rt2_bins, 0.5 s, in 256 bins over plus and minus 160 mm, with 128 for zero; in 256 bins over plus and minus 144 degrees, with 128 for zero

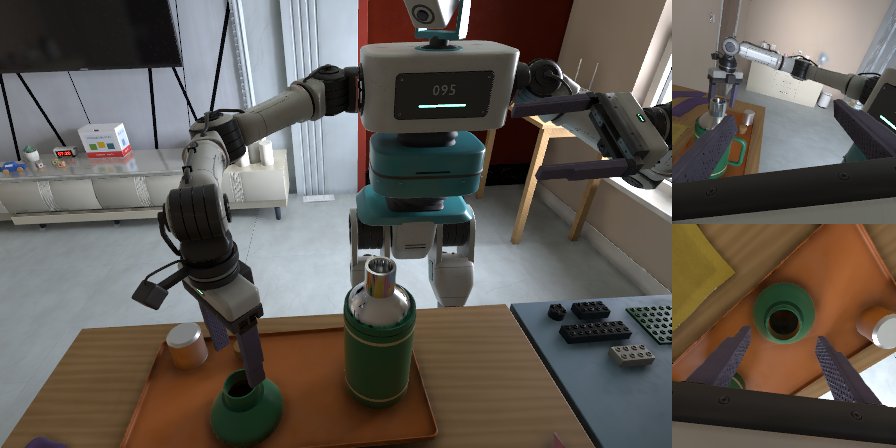R 574 -394 135, 0 1 -100, -71 -70 -1, 85. L 378 85 397, -5 -99 -9, -90 1 43, 128. Base. Camera 958 -239 608, -85 0 -53, 2 100 -3

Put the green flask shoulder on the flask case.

0 130 126 116 128 128 127 85 128 128 128 128 128 128 0 128 128 128
